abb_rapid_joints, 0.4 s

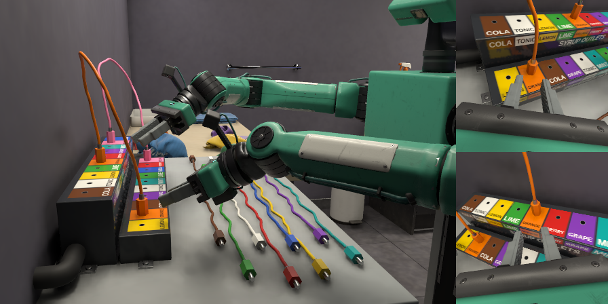R joints 93 27 -86 92 -132 49 52, 773 -1 157, 78 41 -48, 47 -88 1, 29. L joints 91 57 -92 109 -130 36 46, 713 206 93, 78 -41 -47, -47 -88 0, 29. Torso joints 521. Base. Camera 727 880 335, -16 -96 -23, -99 17 0
T_ROB_R: MoveAbsJ [93.4,27.1,-86.1,92.1,-131.6,49.1,52.2], vmax, fine, tool0;
T_ROB_R: g_MoveTo 29.5;
T_ROB_L: MoveAbsJ [91.0,56.6,-92.3,109.3,-129.8,35.7,46.1], vmax, fine, tool0;
T_ROB_L: g_MoveTo 29.5;
Set_torso [520.7];
Set_base [0.0,0.0,0.0];

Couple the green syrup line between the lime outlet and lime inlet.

T_ROB_R: MoveAbsJ [96.3,36.8,-86.8,109.0,-126.8,56.1,51.7], vmax, fine, tool0;
T_ROB_L: MoveAbsJ [98.3,63.4,-95.5,114.8,-113.9,40.9,30.1], vmax, fine, tool0;
